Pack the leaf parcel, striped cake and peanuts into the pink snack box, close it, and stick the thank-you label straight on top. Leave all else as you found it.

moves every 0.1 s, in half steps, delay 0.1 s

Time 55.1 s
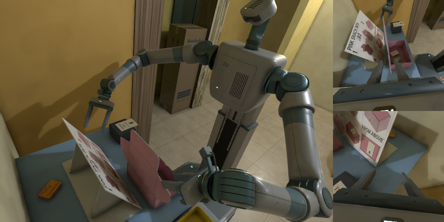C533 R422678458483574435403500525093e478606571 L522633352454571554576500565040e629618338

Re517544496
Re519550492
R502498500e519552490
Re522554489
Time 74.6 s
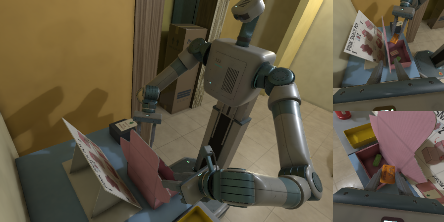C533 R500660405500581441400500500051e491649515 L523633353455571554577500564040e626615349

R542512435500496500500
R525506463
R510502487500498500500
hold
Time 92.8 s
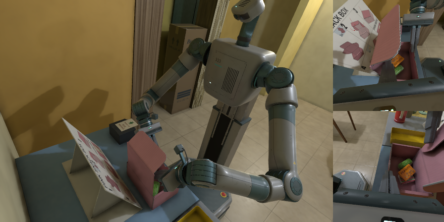C533 R516677414545571445423500437002e497656531 L506658375446571545564500577000e624632359

hold
L500498502500498500500
hold
hold
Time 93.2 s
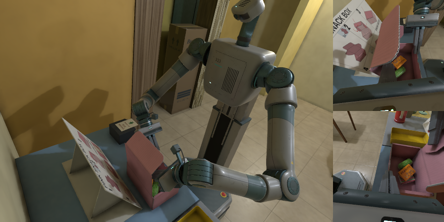C533 R517677414545571445423500437002e497656531 L505657375445571545563500577000e623632359

hold
L521498494500504500500
L542496487500510500500
L576496475500518500500
L596490469500522502510e558486485
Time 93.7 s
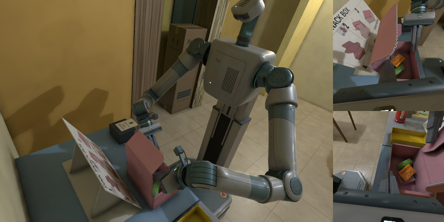C533 R517677414545571446423500436002e496656531 L511657373448571547567500574000e627631358

L605476464500524500507e559478481
L595456465498522500511
L560426473498516498500
L522398483498510498512
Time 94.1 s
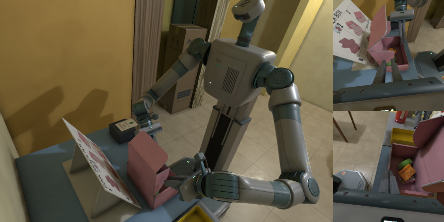C533 R517677414545571446423500436002e496657531 L528651366454571553576500565018e637626354

L495380489498504498500
L485376494496502498514
L471384505
L455400519498500498508
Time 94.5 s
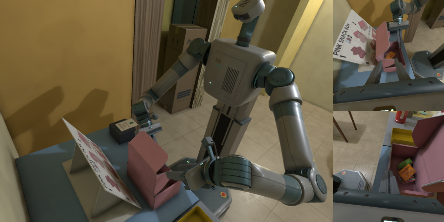C533 R517677414545571446423500436002e496656530 L525631364456573553577501564044e631616349

L431440540498500498500
L412476558498500498507
L401504571
L399512572498500500508
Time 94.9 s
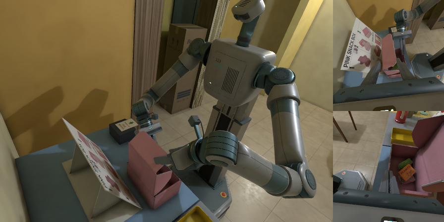C533 R517677414545571446423500436002e496656530 L514624371457573552577500564059e620612349

L399514572
L403512569498498500503e403506537
L418510559e417506534
L438508545
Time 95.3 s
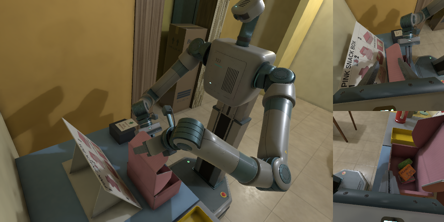C533 R517677414545571446423500436002e496656530 L496626383457574552577500564070e603613354

L465504526
hold
hold
hold
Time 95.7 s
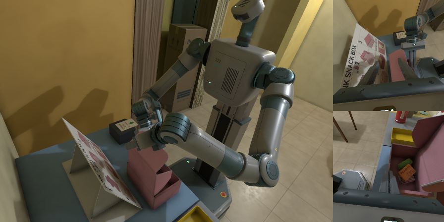C533 R517677414545571446423500436002e496656530 L490627388457574551577500564070e595614357

R502498502500500500512 L504500502
R500496504 L506502503
R493482511 L509508507
R481462524 L515514512
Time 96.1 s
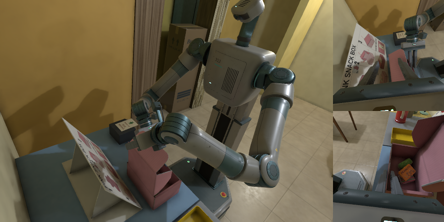C533 R516677414545571446423500436014e496656531 L490628388457574551576500564070e596615357

R465440542e471478525 L525526523
R451426559498500498505e463470538 L538538533
R436432577496500498500e463468560 L548550540
R431448586495500493500e468470579 L553558545
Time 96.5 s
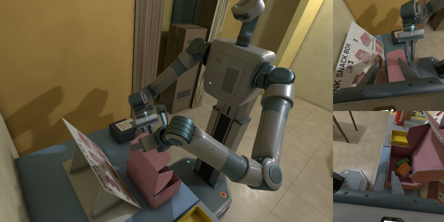C533 R508666423545570445423500436019e490652538 L496634392457574551576500565070e602620357

R441468586496508485500e488482587 L551564542500502500500
R459480576497516475500e506496585 L546568540
R474488567498522469500 L538572533
R480492562498524466503 L533574526
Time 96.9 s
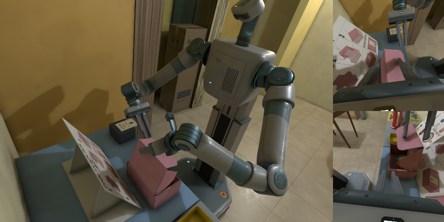C533 R500661437549563440419508442019e490650554 L504646399457574551577500564070e611628359

R483492560498526464500 L526572519
R483494560498528464500 L520570515
R483494560496528463500 L515568512
R483494560496528463500 L513564510
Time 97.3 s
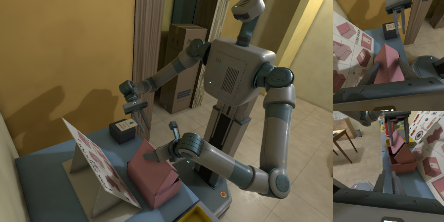C533 R496660448551551431414525456022e496651568 L508657402457574552577501564070e617634362

R481492560496528463500 L513550510
R481492558498528464503 L515538512498500498508
R481494558499526462500e551504563 L518536514
R481494560499526462500e553504559 L522538517500500496521
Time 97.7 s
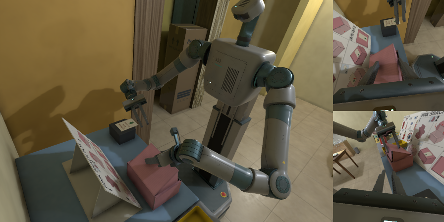C533 R493659457549540423415542468025e502651579 L509664404456574551577501564079e620637363

R481494560496528463500 L522538517
R480492562498528464500 L518534514502500498508
R481492560498528464500 L513526510
R479494560498526464500 L505518505
